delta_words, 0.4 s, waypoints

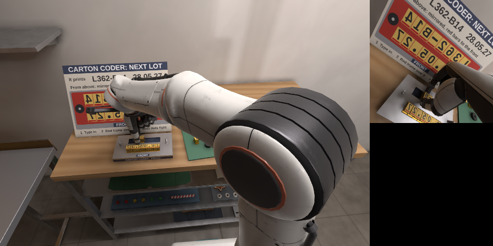R -184 545 513, 4 99 -10, -7 10 99, 10, tips 30 36 178, 31 72 175, 9 62 105, -14 57 94, -31 56 87. Base. Camera 593, 0 68 73, 100 0 0

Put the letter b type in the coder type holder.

R right 0 tipaway 0 open 22t503481499i501510503m500499500r500500500l500500500 B500500500
